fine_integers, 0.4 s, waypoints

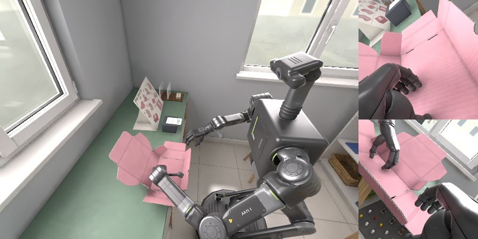R 366 -198 815, 37 15 -92, 84 36 40, 53, tips 15 13 125, 21 81 125, 4 81 125, -13 81 121, -28 83 109. L 510 48 758, 1 -1 -100, -19 98 -1, 51, tips 15 -13 124, 21 -80 126, 4 -80 126, -13 -81 121, -27 -83 109. Base. Camera 378 580 1611, 8 -79 -61, -99 -13 3
36566,-19829,81508,15863,23931,4975,5285,1500,1279,12453,2131,8069,12543,430,8058,12540,-1262,8095,12150,-2785,8305,10943,51049,4773,75762,-3021,31180,-101,5148,1457,-1346,12448,2120,-8001,12586,400,-7988,12557,-1302,-8077,12144,-2709,-8314,10943,0,0,0

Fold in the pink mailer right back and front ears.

33211,-18487,76216,13966,23875,6131,5232,1466,1278,12456,2071,8022,12526,358,8088,12602,-1261,8097,12146,-2779,8309,10940,50691,4956,74837,-3077,31235,-18,5037,1749,-1553,12454,2169,-8093,12596,399,-8112,12548,-1302,-8086,12145,-2714,-8326,10941,16,-4,-1
